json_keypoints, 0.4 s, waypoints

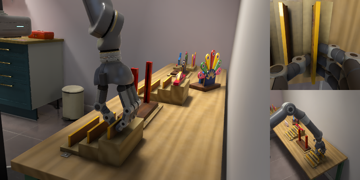R 703 -26 104, 17 2 -98, 98 9 17, 11, tips 0 -20 176, 30 14 178, 0 14 178, -30 14 178. Base. Camera 1017 -593 386, -41 87 -28, 90 44 6
{"arm": {"points": [682.3, -27.6, 222.4, 687.5, -26.9, 101.5, 718.3, -24.2, 106.9], "thumb": [0.0, -20.4, 175.7], "index": [30.3, 14.3, 178.1], "middle": [0.0, 14.3, 178.1], "ring": [-30.3, 14.3, 178.1]}, "base": [0.0, 0.0, 0.000]}

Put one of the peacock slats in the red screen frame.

{"arm": {"points": [681.7, -27.7, 222.3, 692.7, -26.5, 102.4, 712.4, -24.8, 105.9], "thumb": [0.0, -18.0, 174.9], "index": [30.3, 6.8, 178.2], "middle": [0.0, 6.8, 178.2], "ring": [-30.3, 6.8, 178.2]}}
